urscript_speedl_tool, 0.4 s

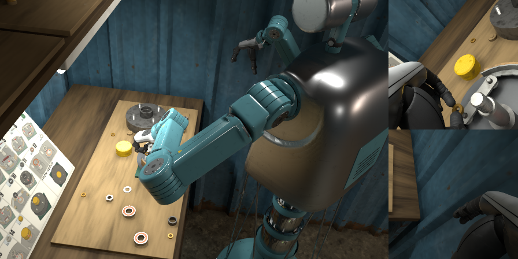R 253 709 1299, 0 100 0, -65 0 76, 96, tips 15 -12 123, 21 106 124, 4 106 125. L -102 879 922, 0 100 1, 93 0 -37, 3, tips 17 -33 106, 18 -59 107, 7 -44 67. Base. Camera 962, 5 63 77, 100 -7 0

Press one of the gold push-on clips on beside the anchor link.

speedl(in_tool([0.000, 0.000, 0.000, 0.00, 0.00, 0.00]), a=5) # right
rq_move(0) # right
set_thumb([0.000, 0.000, 0.000]) # right
set_index([0.000, 0.000, 0.000]) # right
set_middle([0.000, 0.000, 0.000]) # right
speedl(in_tool([-0.001, 0.000, 0.007, 0.00, 0.00, 0.00]), a=5) # left
rq_move(253) # left
set_thumb([0.000, 0.000, 0.000]) # left
set_index([0.000, 0.000, 0.000]) # left
set_middle([0.000, 0.000, 0.000]) # left
set_base([0.000, 0.000, 0.000])
